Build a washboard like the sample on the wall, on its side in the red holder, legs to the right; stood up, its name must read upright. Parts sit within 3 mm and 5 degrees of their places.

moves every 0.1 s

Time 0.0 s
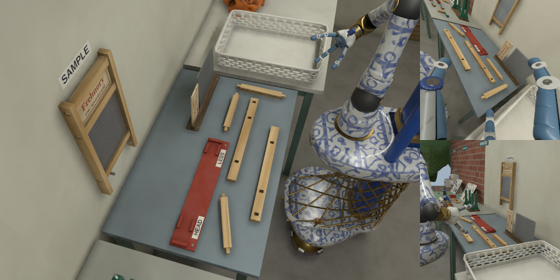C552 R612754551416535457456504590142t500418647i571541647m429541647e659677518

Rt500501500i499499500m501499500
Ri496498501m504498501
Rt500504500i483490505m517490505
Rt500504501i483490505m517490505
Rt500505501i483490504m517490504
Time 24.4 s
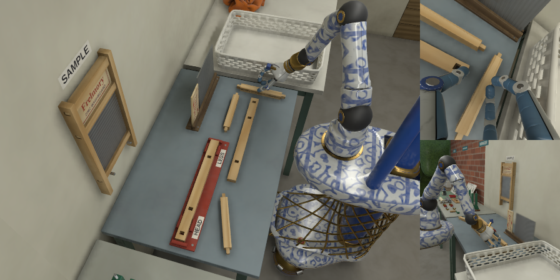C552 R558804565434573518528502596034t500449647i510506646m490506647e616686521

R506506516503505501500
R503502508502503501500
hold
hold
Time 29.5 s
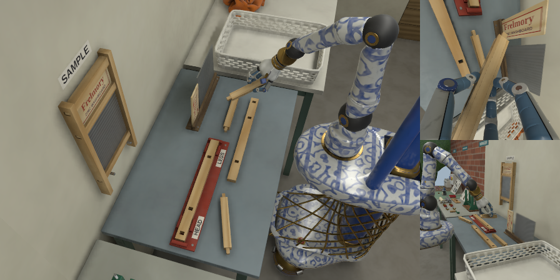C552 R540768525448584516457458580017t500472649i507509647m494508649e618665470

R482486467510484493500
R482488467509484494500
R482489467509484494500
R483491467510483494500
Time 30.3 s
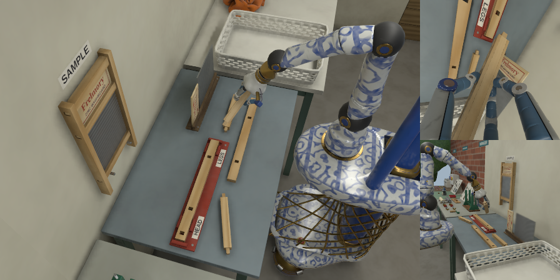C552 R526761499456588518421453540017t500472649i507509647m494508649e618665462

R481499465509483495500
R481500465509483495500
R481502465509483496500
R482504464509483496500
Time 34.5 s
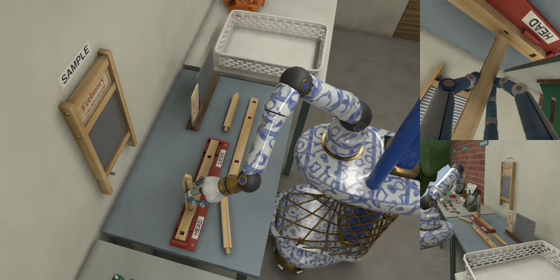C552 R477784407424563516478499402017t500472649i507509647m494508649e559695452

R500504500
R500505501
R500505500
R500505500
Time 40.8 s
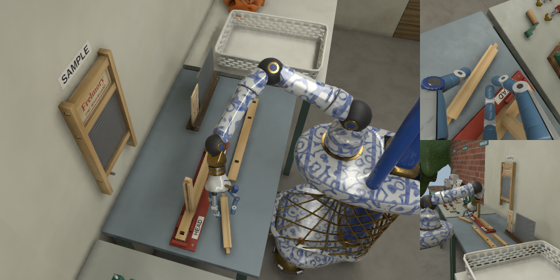C552 R503803400505579439401494485032t500453647i510506647m489506647e549724496

R502507497490509494500
R502505498493507496500
R501504500495505497500
R501502500
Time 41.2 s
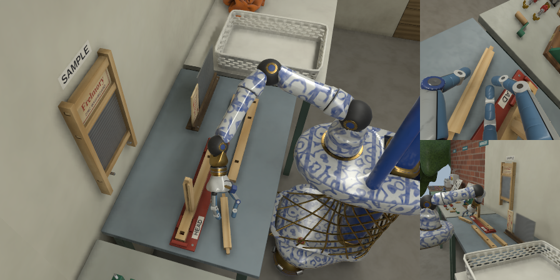C552 R503806399502571430400500497032t500453647i510506647m489506647e549729500

hold
hold
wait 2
R501505500
R501511500
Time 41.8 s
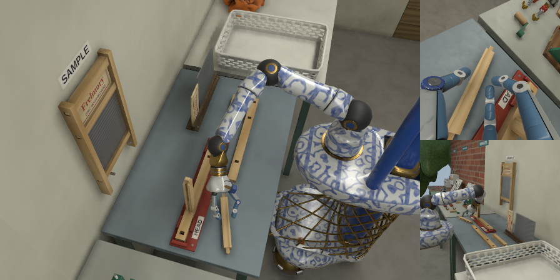C552 R504806398502571430400500497032t500453647i510506647m489506647e549730500

R501518500500499500500
R501522500
R501522500
R500518501501500500500
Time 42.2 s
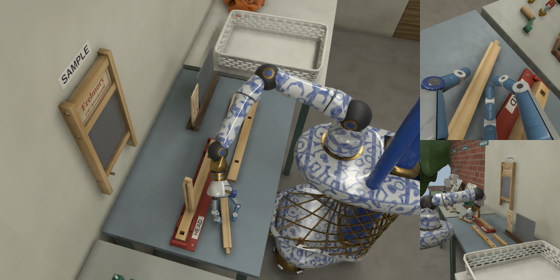C552 R504815398503571430400500495032t500453647i510506647m489506647e548735500

R500512501
R500507500
R501503500
hold
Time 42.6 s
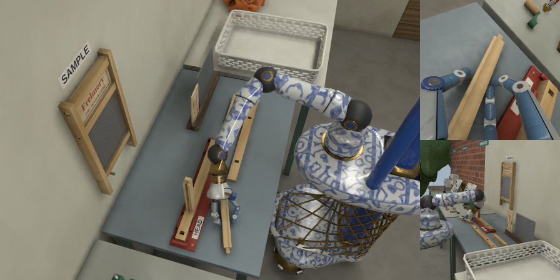C552 R504818398503572430400500495031t500453647i510506647m490506646e547737499

hold
R500500500m498500501
Rt500511500i497498500
Rt500516501m502498500
Rt500515501m504496500
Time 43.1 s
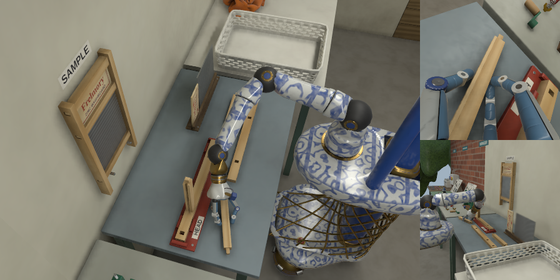C552 R504818399503572430400500495023t500462647i509505647m491506647e547737499

Rt500515500m506495500
Rt500516499i497498499
Rt500518497i496496498m505494497
Rt500516497i494493497m505491496
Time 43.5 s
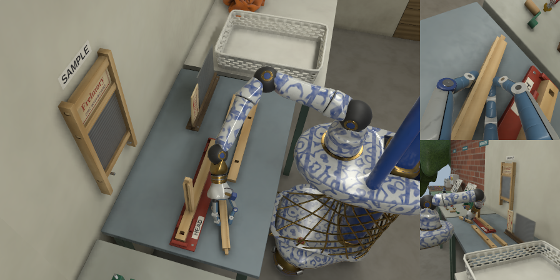C552 R504818399503572430400500495019t500469650i509508648m494507649e547737499

Ri493489495m501490496
Ri491486493m498488496
Ri491484491m495488497
hold
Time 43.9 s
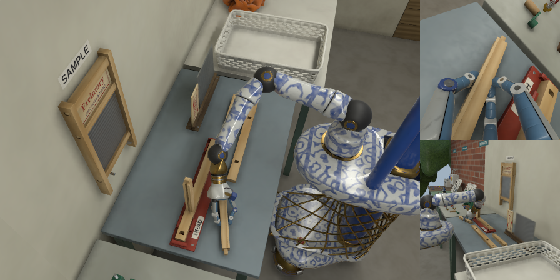C552 R504818398503572430400500495018t500468650i507506647m492506648e547737499

hold
R500496500e500501501
R500491500
R500485498501499501500i503498501m504500499
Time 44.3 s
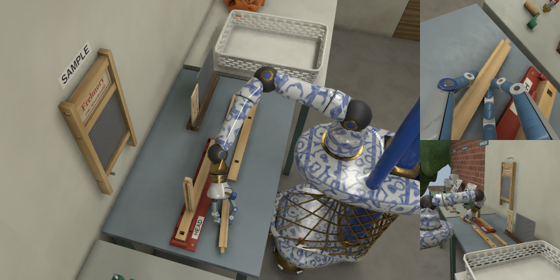C552 R504817398503572431400500495018t500467651i504505646m489503648e547737500

R499480496503498503500i506497502m508501498
R498476492506497506500i509495502m512500496
R497474490509496508500i507489500m511495495
R496475487512494510500i502486497m508488494
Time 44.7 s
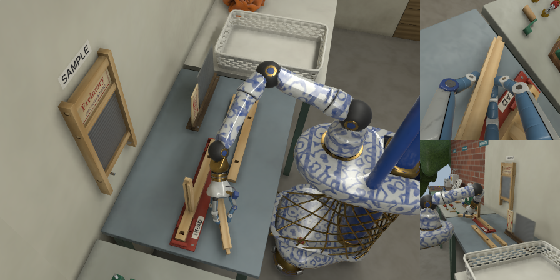C552 R503808396501578437401493491020t500471650i512508649m498510647e548725494

R496477486514493511500i496483493m503484494
R496479486515493512500
R496478486514492512500
R496479487514492511500
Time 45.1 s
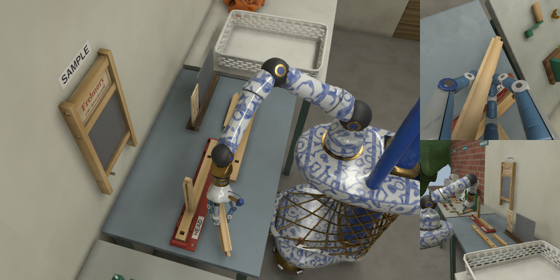C552 R501799391493588454405480477019t500467651i513503648m499505645e550710479

R496480488515492511500e508479467
R496480488515491511500
R495480489515491511500
R495482490515491510500
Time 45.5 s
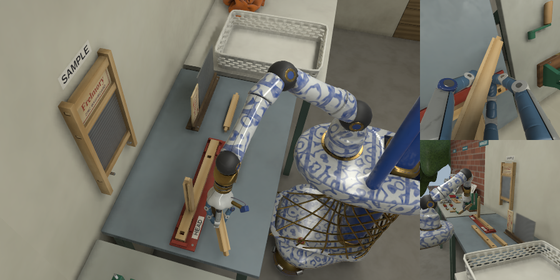C552 R498791387483595472412473461019t500467651i513503648m499505645e553702466

R495483490515490510500
R494484491514490510500
R493485492514491510500
R492486492515490511500
